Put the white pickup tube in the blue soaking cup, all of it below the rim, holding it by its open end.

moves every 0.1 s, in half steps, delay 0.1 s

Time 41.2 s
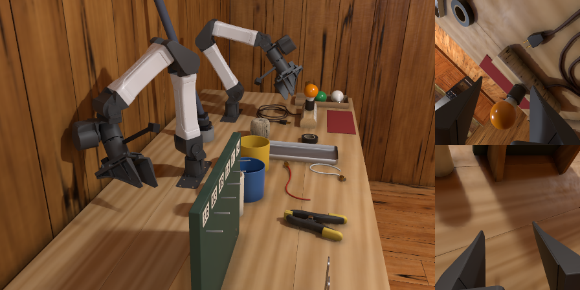C523 R459629486539574445468455417075 L577626673554576465498543590075

hold
R504496501499498502500
R510492501499494504500
R524482503495488509500
R544472507493480517500
R569462515489468524500
R593458524487460529495
R613456534486452533500
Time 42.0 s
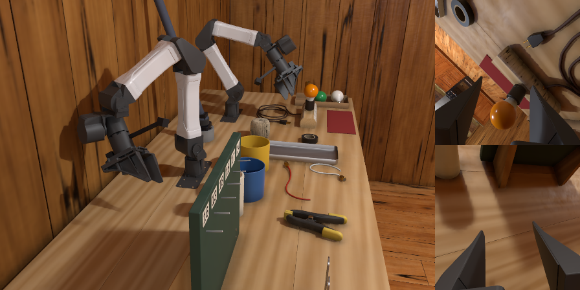C523 R465624486539575446481449416075 L577626673554576465498543590075

R623458542487448536494
R632464549486444538500
R637472552484442539495
R631482557484444539500
R626490561484446539496
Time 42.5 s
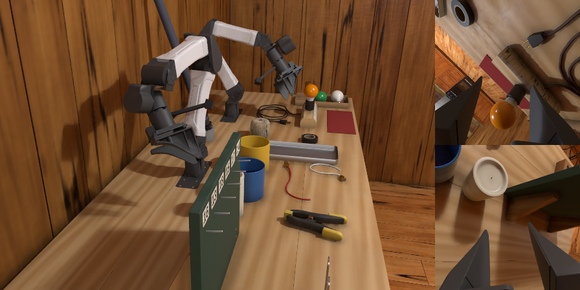C523 R494614494538579452532440427062 L577626673554576465498543590075

R621496562484446539500
R621498562481446540495
R620500560482446538500
R622496554478446537495
R626498553477446535500
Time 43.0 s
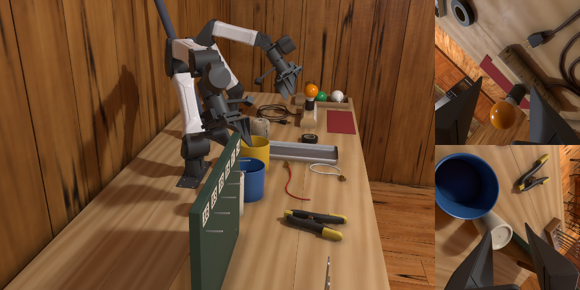C523 R522614509532585458577451459053 L577626673554576465498543590075

R624508559477446535496
R624516567479444535500
R623520571478444537496
R623524571481448534500
R622530573482452532500
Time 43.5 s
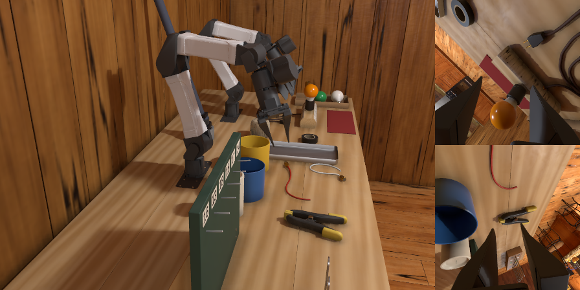C523 R550617523526587457597475506040 L577626673554576465498543590075

R618538574485460529500
R613542574488468526496
R608550577490476520500
R601556579494484513500
R594562577
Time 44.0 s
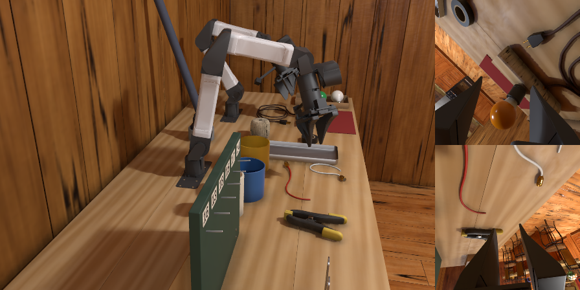C523 R578626540522587455593496537036 L577626673554576465498543590075

R589562571
R577558561497500503500
R560550552
R542540540
R527530529
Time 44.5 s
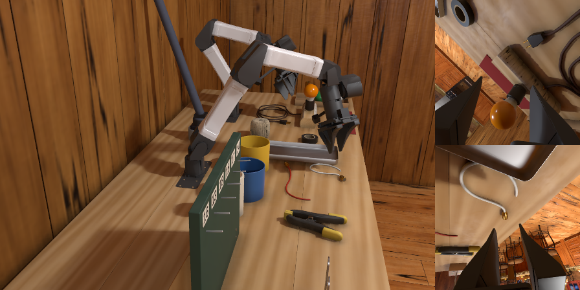C523 R597638555521587455592499540036 L577626673554576465498543590075

R514518517
R506512508
hold
hold
hold
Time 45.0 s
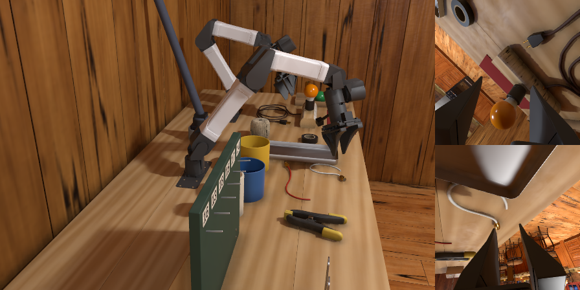C523 R600641559521587455591499540036 L577626673554576465498543590075

R502516499
R502528499498502501496
R503550497
R500570494
R497574497
R495568496
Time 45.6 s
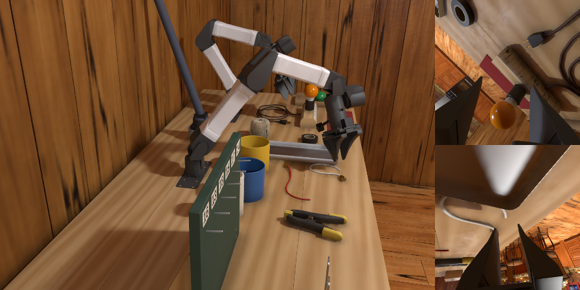C523 R601648559521587455592499540032 L577626673554576465498543590075

R496552493498500501500
R497538495498500501497
R497528495
R499526498498500501495
hold
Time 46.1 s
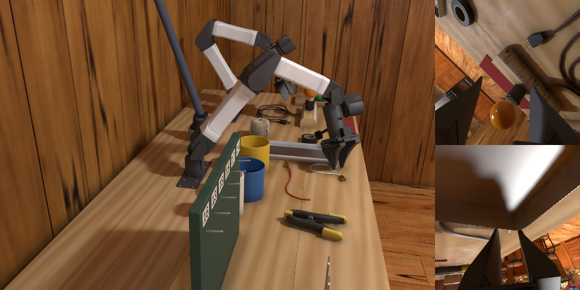C523 R600654559520587454591500540026 L577626673554576465498543590075

R502526494500502500474
hold
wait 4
R506508500501500496500
R507486496500500494500
R509444484502500488500
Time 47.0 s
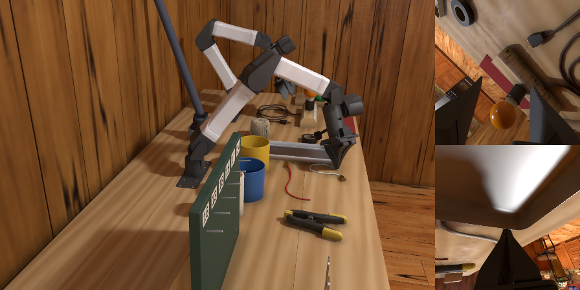C523 R600654558520586454591500541002 L577626673554576465498543590075

R511398470500500481500
R514358448497498476500
R514338433493494475500
R516330421488490478500
R511332416484488483500
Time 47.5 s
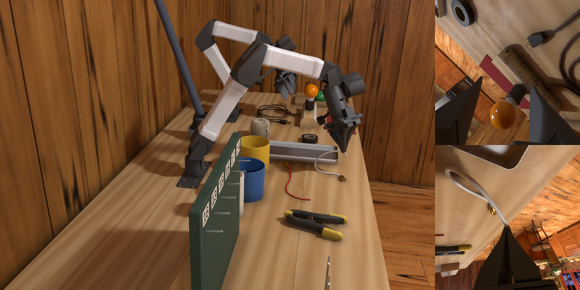C523 R602632549531583453590491543002 L577626673554576465498543590075

R507340423480484490500
R500352437476482497500
R498376458475480501500
R500408473474478504500
R502446486474478511500
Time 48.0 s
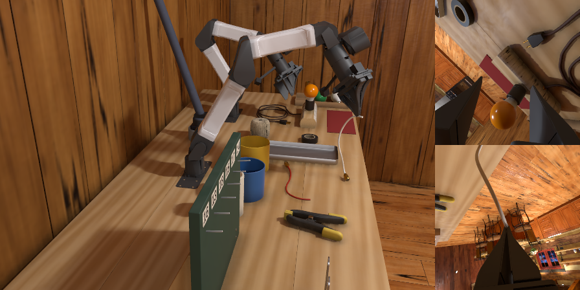C523 R604599536544572446582492557001 L577626673554576465498543590075

R500468492473478513500
R499472502473476513500
R496464507473476513500
R486448506474476509500
R473438500472476508500
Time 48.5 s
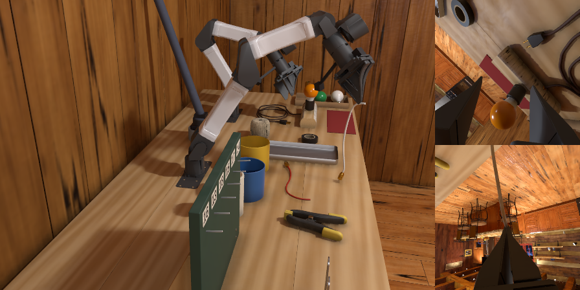C523 R603589535549565441570511570001 L577626673554576465498543590075

R456434493472476508500
R442426491472476508500
R424420487473476506500
R411416483470476508500
R396420477472476510500
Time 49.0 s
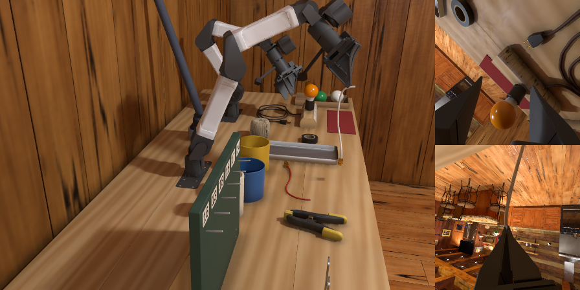C523 R592577534555558439553532578001 L577626673554576465498543590075

R385424471473476513500
R375432470472476517500
R367442470473476519500
R365460471477476522500
R368478472478476525500
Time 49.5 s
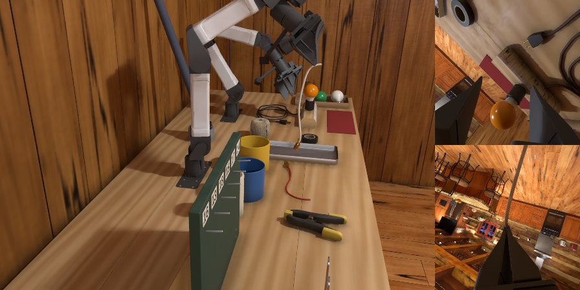C523 R565561527560551439533554578001 L577626673554576465498543590075

R378494475478476525500
R391502473480476523500
R406506478485476523500
R421504484489478524500
R434504490494482521500
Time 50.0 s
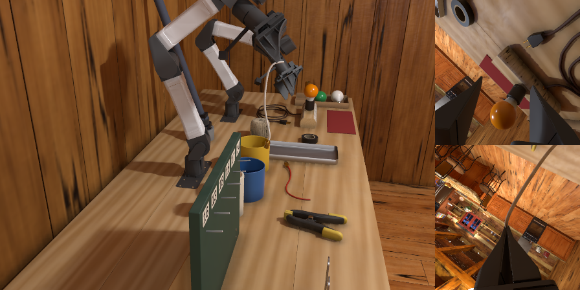C523 R541559522563552443509569572001 L577626673554576465498543590075

R446506492497486518500
R460506494498490514500
R471504498499492510500
hold
R490500499
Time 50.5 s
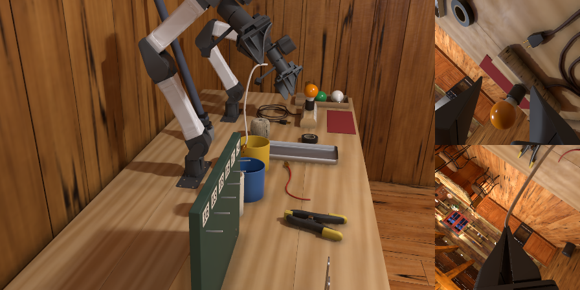C523 R531560520561558447494571571001 L577626673554576465498543590075

hold
hold
R496498501500498500500
hold
hold
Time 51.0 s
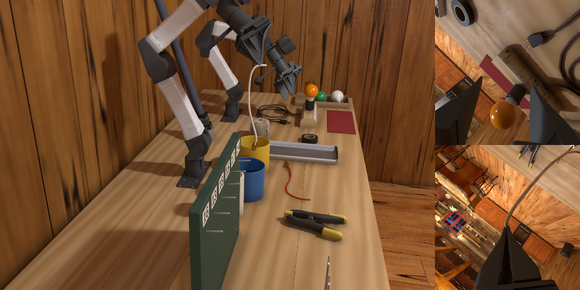C523 R531560520561559447493570571001 L577626673554576465498543590075

hold
hold
hold
hold
hold
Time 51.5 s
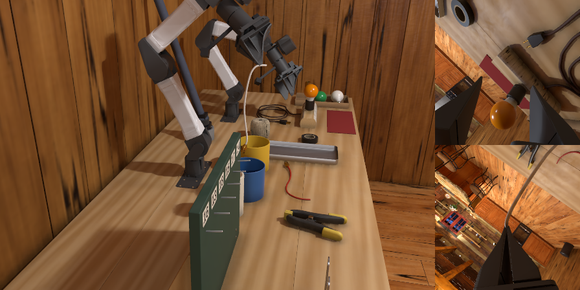C523 R531560520561559447493570571001 L577626673554576465498543590075

hold
hold
hold
hold
hold
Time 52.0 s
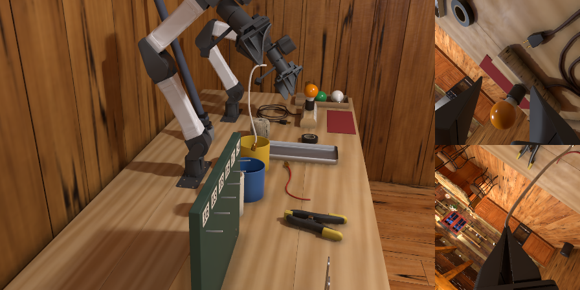C523 R531560520561559447493570571001 L577626673554576465498543590075

hold
hold
hold
hold
hold
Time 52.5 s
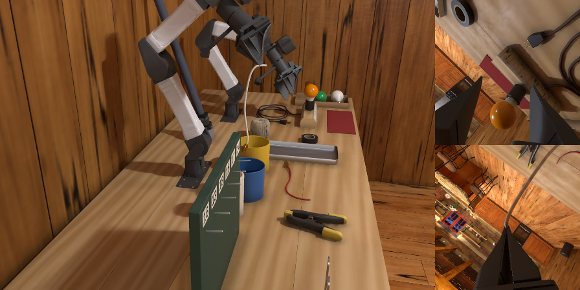C523 R531560520561559447493570571001 L577626673554576465498543590075

hold
hold
hold
hold
hold
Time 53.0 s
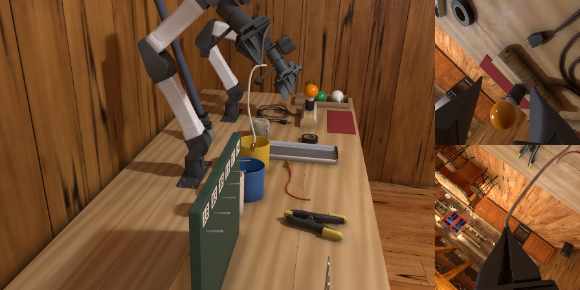C523 R531560520561559447493570571001 L577626673554576465498543590075

hold
hold
hold
hold
hold
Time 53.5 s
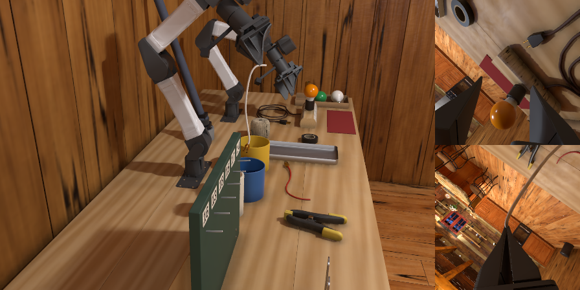C523 R531560520561559447493570571001 L577626673554576465498543590075

hold
R496510499501500502500
R497528497504500507500
R502556492509498513500
R509578490514498517500
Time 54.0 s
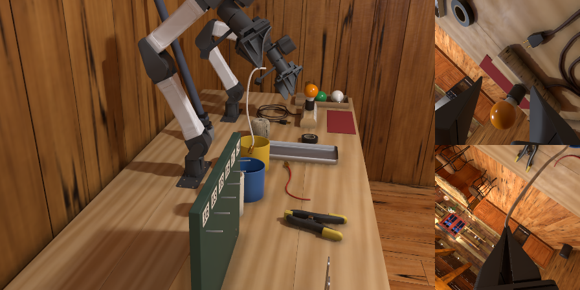C523 R530563520559562448492569572001 L577626673554576465498543590075

R514594488518500518500
R515596486521500513500
R518580476530504497500
R519560466537510476500
R516542463544518457500
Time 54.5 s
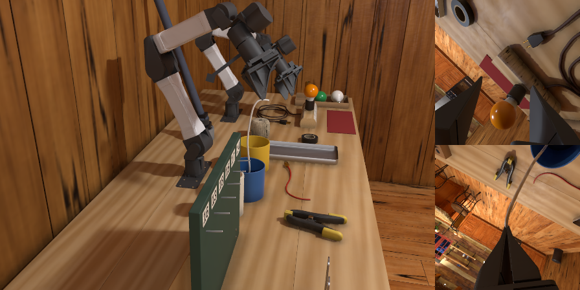C523 R533583516553575460488553584001 L577626673554576465498543590075

R508538467549526448500
R492540479553534451500
R480548492553540458500
R470558503549542469500
R465566510546544481500
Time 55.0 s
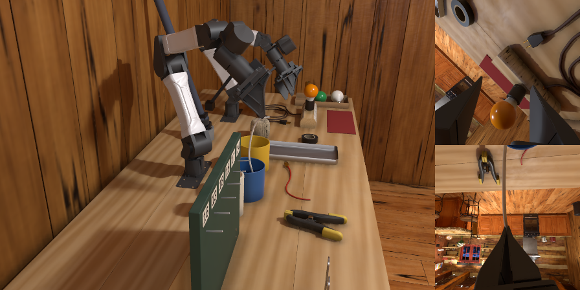C523 R532594511570566473524514596001 L577626673554576465498543590075

R466570515545550491500
R472574517547558496500
R479576514547566498500
R484580512546576501500
R489582507543586503500
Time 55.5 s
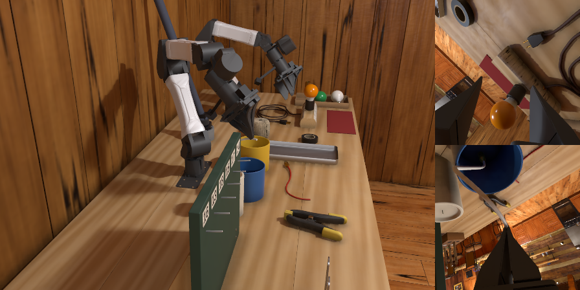C523 R526611515560574470564478574001 L577626673554576465498543590075

R497582503541594502500
R502580501536600498500
R505580497532606497500
R506580495524606497500
R507580492516606495500
